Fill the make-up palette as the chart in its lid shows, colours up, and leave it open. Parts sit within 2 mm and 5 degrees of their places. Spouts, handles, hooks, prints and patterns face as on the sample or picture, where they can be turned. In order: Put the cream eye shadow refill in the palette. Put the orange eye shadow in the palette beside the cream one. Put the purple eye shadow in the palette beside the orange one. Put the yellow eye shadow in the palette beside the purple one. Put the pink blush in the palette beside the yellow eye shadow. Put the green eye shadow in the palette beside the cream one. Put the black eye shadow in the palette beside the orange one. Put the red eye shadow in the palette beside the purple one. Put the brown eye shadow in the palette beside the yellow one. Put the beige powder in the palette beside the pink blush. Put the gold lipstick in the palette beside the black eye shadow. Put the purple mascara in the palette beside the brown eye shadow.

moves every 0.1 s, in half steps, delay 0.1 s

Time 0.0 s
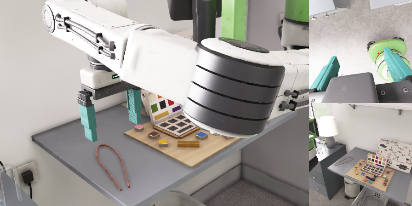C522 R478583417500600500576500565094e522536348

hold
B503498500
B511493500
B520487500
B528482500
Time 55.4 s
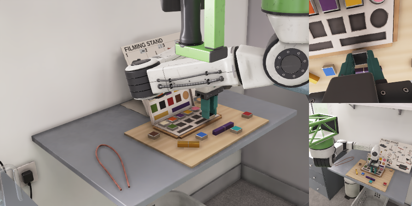C522 R541640550500600500572500569029e491580484

R417502496
R427506496
R445510497
R464514497500502502500
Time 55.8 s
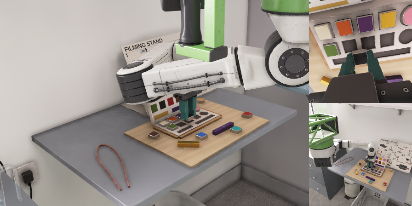C522 R523640549501600500573500569029e488579475

R484514498
R496510499
hold
R500502500
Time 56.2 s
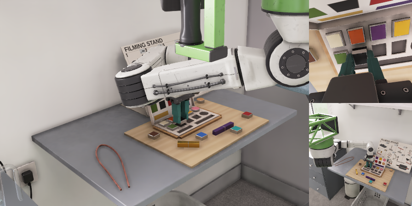C522 R518643549500600500573500568029e487580473

hold
hold
R502504500
R502510500e500500500
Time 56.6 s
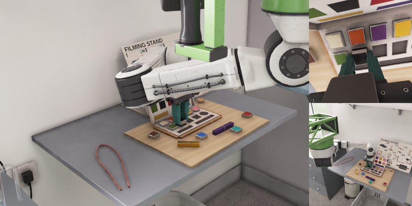C522 R518643549500600500573500568029e487581473

R500512500
R500512500
hold
hold
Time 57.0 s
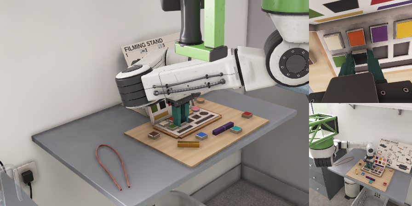C522 R518646549500600500573500568029e487581473

R500500500500500498505
hold
hold
hold
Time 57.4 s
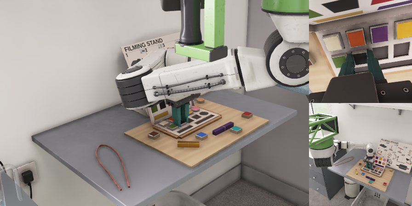C522 R518646549501600500573500568028e487581472

hold
hold
R500502500500500500510
R500502500500500500503
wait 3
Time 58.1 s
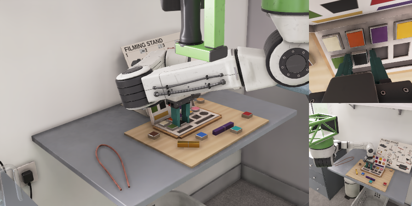C522 R518646549501600500573500568031e488582473

hold
hold
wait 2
R500486500
R504476501
